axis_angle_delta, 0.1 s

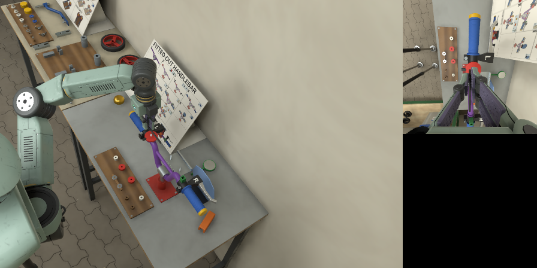R 649 132 298, 7 2 -100, 100 3 7, 4. Base. Camera 250 -551 1263, 44 45 -78, 82 -56 14

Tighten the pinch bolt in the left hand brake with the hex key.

position: -0.3 1.8 -0.8; rotation: -0.07 0.13 0.99 17.7; gripper: 0.0
base: 0.0 0.0 0.0
